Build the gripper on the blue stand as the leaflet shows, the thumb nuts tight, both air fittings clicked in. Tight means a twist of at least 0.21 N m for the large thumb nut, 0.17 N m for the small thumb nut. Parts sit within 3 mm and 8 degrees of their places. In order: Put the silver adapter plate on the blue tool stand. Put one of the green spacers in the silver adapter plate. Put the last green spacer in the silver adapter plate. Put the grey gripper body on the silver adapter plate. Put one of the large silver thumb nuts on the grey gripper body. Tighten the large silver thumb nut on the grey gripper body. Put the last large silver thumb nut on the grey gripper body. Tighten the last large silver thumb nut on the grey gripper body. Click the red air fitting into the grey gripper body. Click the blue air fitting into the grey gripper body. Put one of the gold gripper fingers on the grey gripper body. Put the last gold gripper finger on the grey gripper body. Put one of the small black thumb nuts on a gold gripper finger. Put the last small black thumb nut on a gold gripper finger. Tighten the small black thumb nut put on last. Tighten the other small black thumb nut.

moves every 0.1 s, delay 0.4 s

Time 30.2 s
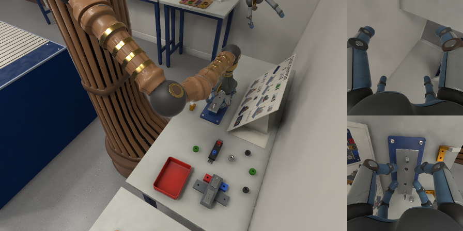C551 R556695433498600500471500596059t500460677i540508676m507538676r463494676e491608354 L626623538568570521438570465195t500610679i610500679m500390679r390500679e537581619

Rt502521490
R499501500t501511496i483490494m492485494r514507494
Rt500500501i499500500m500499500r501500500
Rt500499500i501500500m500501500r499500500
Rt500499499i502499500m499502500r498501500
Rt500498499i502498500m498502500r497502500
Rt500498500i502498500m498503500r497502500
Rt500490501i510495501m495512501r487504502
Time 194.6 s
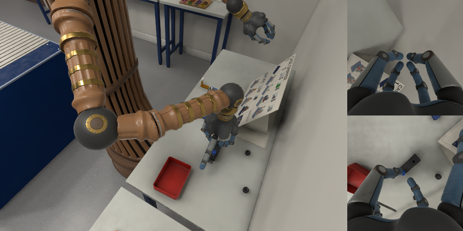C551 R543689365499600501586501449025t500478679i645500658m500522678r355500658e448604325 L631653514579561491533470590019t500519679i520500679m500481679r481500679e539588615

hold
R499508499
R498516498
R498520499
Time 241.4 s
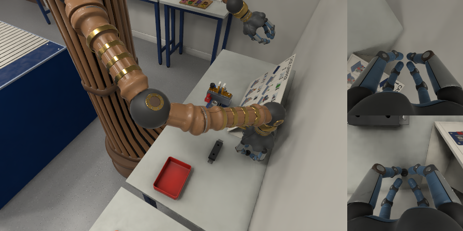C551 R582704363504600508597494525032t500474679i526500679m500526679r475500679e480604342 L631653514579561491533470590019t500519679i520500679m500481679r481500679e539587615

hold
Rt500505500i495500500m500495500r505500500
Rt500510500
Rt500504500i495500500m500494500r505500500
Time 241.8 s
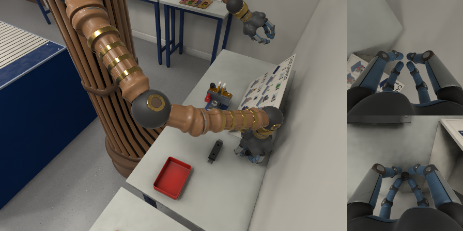C551 R582707363504600507597494525032t500474679i526500679m500526679r475500679e480605342 L631653514579561491533470590019t500519679i520500679m500481679r481500679e539587615

Rt500505500i495500500m500494500r505500500
Rt500499500i495500500m500499499r505500500
Rt500504498i495500497m500494496r505500497
R498500499t500508496i490500494m500489493r510500494
Rt500511494i486500491m500484491r514500491
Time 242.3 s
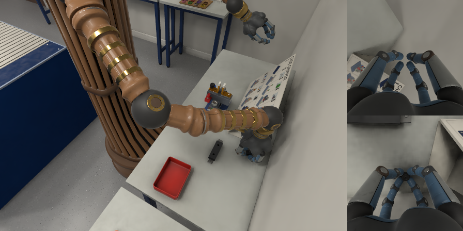C551 R582707363504600507597494525021t500480679i521500679m500521680r479500679e480605342 L631653514579561491533470590019t500519679i520500679m500481679r481500679e539587615

Rm500486493
hold
Ri487501493
hold
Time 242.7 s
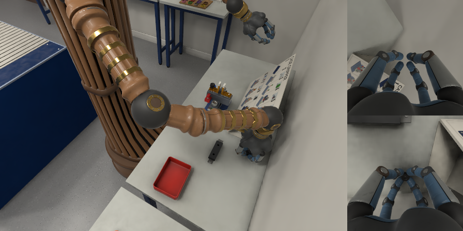C551 R582707363504600507597494525018t500482678i519499678m500520678r481500678e480606342 L631653514579561491533470590019t500519679i520500679m500481679r481500679e539587615

R499493500
R499482500e502490495
R499468499e500483490
R498457499e499480488
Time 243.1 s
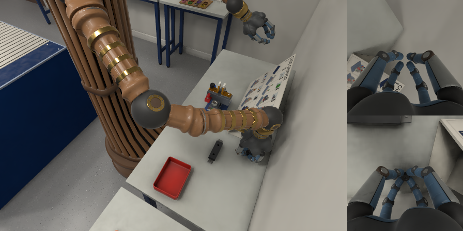C551 R582707363504600507597494525018t500482678i519500678m500520678r481500678e480606342 L631653514579561491533470590019t500519679i520500679m500481679r481500679e539587615

R498450500e500479489
R499448500e501477490
R499447500e502475490
R499447500e503475491
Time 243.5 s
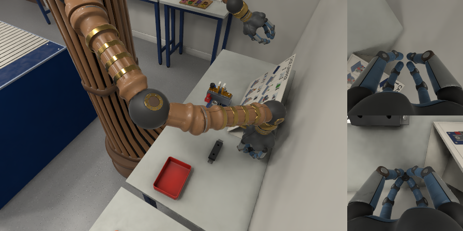C551 R582694363505600507597494525018t500482678i519500678m500520678r481500678e478599338 L631653514579561491533470590019t500519679i520500679m500481679r481500679e539588615

R499447500e504476493
R499446501e503475494
R497447505e504474495
R495448511e506476497
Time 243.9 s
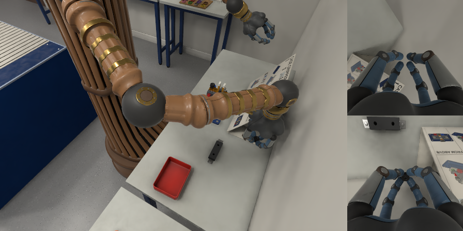C551 R582672363505600507597493525018t500482678i519500678m500520678r481500678e477589332 L631653514579561491533470590019t500519679i520500679m500481679r481500679e539588615

R493454520e506481499
R491464532e508486502
R489477542e512492506
R487492548e512500508
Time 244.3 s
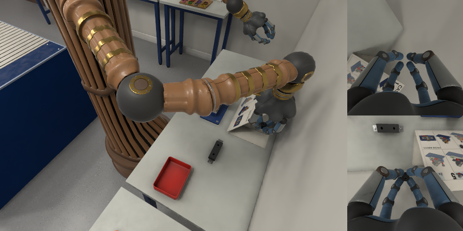C551 R581649365505600507597493525018t500482678i519500678m500520678r481500678e478578329 L631653514579561491533470590019t500519679i520500679m500481679r481500679e539588615

R486503549e513506510
R486511549e514510512
R486517547
R487522546
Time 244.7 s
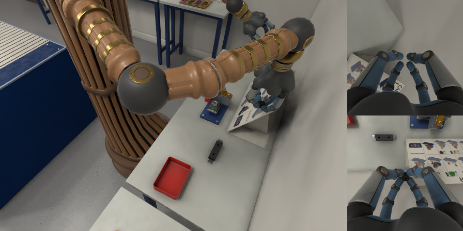C551 R577639382505600507597494525018t500482678i519500678m500520678r481500678e481574330 L631653514579561491533470590019t500519679i520500679m500481679r481500679e539588615

R487526543
R488529541e512519516
R489530539e512519517
R489530537e511519517
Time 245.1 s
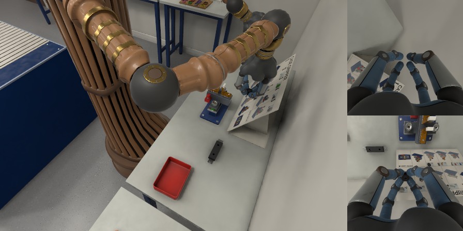C551 R572646403504600507597494525018t500482678i519500678m500520678r481500678e486579335 L631653514579561491533470590019t500519679i520500679m500481679r481500679e539588615

R490528531e509518516
R492525523e506516513
R494522514e503513509
R497517505
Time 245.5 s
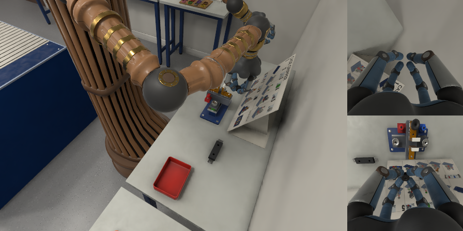C551 R568659421504600507597494525018t500482678i519500678m500520678r481500678e491588342 L631653514579561491533470590019t500519679i520500679m500481679r481500679e539588615

R498510501
R498504499
hold
hold
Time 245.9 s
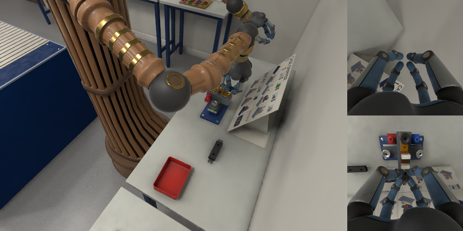C551 R566669428504600507597494525018t500482678i519500678m500520678r481500678e493593346 L631653514579561491533470590019t500519679i520500679m500481679r481500679e539588615

hold
R499499500498500500500
R499500500496500501500
R498500501495500502500
R498500501495500502500
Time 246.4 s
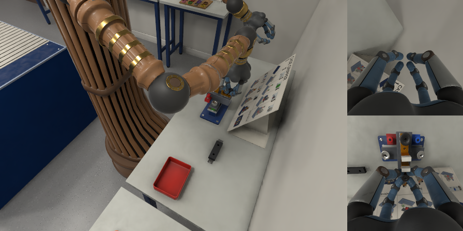C551 R566670428504600507597494525018t500482678i519500678m500520678r481500678e492594346 L631653514579561491533470590019t500519679i520500679m500481679r481500679e539588615

hold
R498499500499500500500
hold
Ri487500493m501487494r513501493
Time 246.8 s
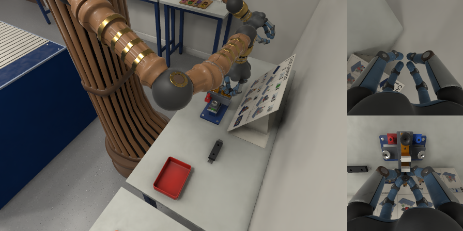C551 R566671428502600502597498525018t500482678i519500678m500520678r481500678e496592349 L631653514579561491533470590019t500519679i520500679m500481679r481500679e539588615

R499499499
hold
R499500499
R498502499
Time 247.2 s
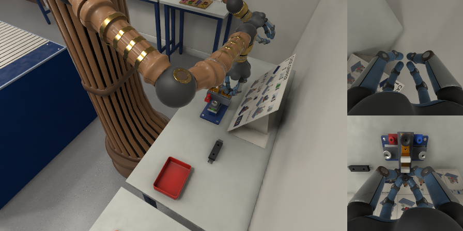C551 R566671428502600500597498525018t500482678i519500678m500520678r481500678e497592349 L631653514579561491533470590019t500519679i520500679m500481679r481500679e539588615

R498503500
R498503500
R498503500
hold
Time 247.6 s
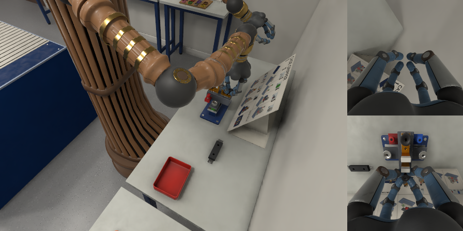C551 R566671428502600500597499525018t500483678i519500678m500520679r481501678e496592349 L631653514579561491533470590019t500519679i520500679m500481679r481500679e539588615

R499501499
hold
Ri487501493m499487493r513499492
Rt500507496i490501495m499490495r510500494
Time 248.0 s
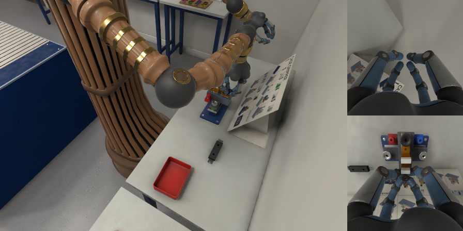C551 R566672428502600500597499525018t500483678i519500678m500520679r481501678e496593349 L631653514579561491533470590019t500519679i520500679m500481679r481500679e539588615

Rt500502499i497500499m500497499r503500499
Rt500499500i501500500m500501500r499500500
Rt500499500i501500500m500502500r499500500
Rt500499500i502500500m500502500r498500500
Rt500498500i502500500m500502500r498500500
Rt500497500i503500500m500503500r497500500
hold
Ri501500500
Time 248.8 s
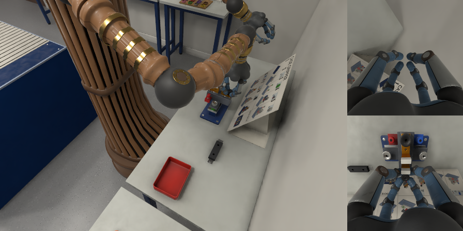C551 R566672428502600500597498525022t500480678i521499679m500522679r480500678e496593349 L631653514579561491533470590019t500519679i520500679m500481679r481500679e539588615

Rt500498500r499500500
Ri501501500r499500500
hold
R499497500
R499487500
R498474500e504486497
R498459499e506478496
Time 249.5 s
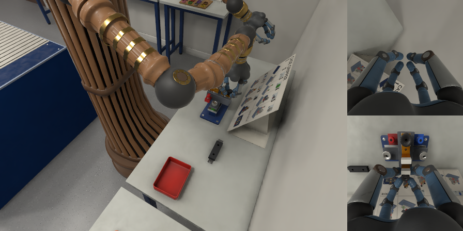C551 R566672428502600500597498525029t500476678i524500678m500525679r476500678e496593349 L631653514579561491533470590019t500519679i520500679m500481679r481500679e539588615

R499450499500498500500e507474496
R499452500500488500500e508472497
R499461500500476501500
R499475499500468501500
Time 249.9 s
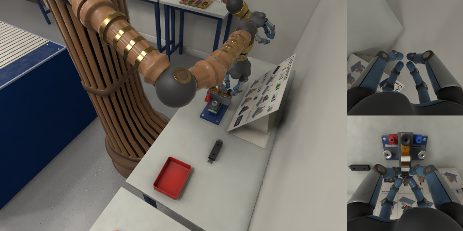C551 R566665428502600500597498525029t500476678i524500679m500525679r476500678e497587348 L631653514579561491533470590019t500519679i520500679m500481679r481500679e539588615

R499489499500465501500
R499504499499464501500e504495503
R499517499499464501500e503499503
R498524500500466501500e502503503
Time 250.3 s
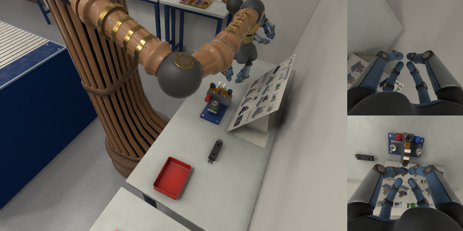C551 R566646428502600500588498548029t500476678i524500679m500525679r476500678e499577346 L631653514579561491533470590019t500519679i520500679m500481679r481500679e539588615

R498523500500471500500
R498514499500482500500
hold
hold
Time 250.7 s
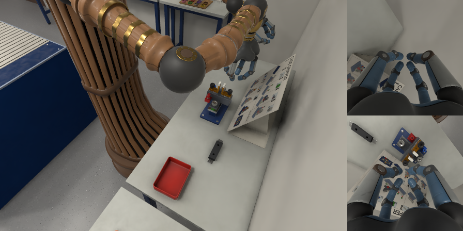C551 R566650428500600500550500587029t500476678i524500679m500525679r476500678e500576347 L631653514579561491533470590019t500519679i520500679m500481679r481500679e539588615

hold
Rt500499501i501500501r498500501
Rt500487505i517500506m500512504r483500506
Rt500460509i556500508m500540508r446500509
